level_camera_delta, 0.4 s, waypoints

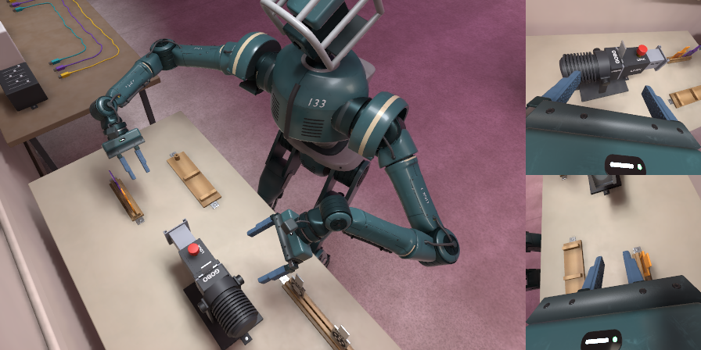R -372 866 673, 42 71 -56, -80 0 -60, 34. L -11 787 367, -79 58 -19, -23 0 97, 109. Base. Camera 1008, 0 79 61, 100 0 0

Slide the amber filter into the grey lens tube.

R492507510497500497500 L500500500 B500500500
